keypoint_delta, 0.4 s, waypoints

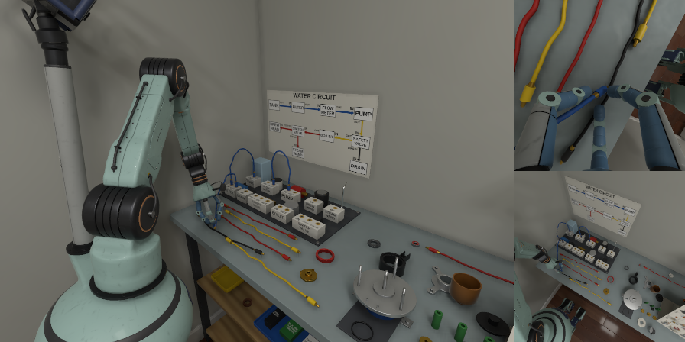R -200 559 899, 24 94 -25, -76 2 -65, 27, tips 0 -22 146, 19 11 146, -19 11 147. Base. Camera 590, -2 38 93, 100 5 0

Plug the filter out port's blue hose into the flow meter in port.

R532500495458514500441502508t500500500i500500500m500500500
